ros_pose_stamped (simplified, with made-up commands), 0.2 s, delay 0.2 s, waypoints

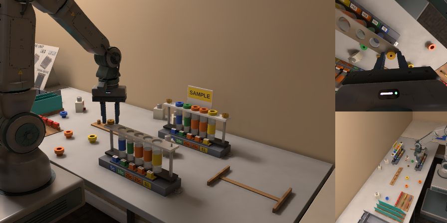R 384 -20 166, 0 0 -100, -60 80 0, 33. Base. Camera -361 -819 582, 76 56 -33, 60 -80 2
pose: {position: {x: 0.3839, y: -0.0198, z: 0.1662}, orientation: {x: -0.317, y: 0.948, z: 0.000, w: 0.000}}
gripper: {position: 0.0334}
base: {forward: 0.0000, left: 0.0000, turn_left: 0.000}

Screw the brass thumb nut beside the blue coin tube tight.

pose: {position: {x: 0.3838, y: -0.0200, z: 0.1664}, orientation: {x: -0.698, y: 0.716, z: 0.000, w: 0.001}}
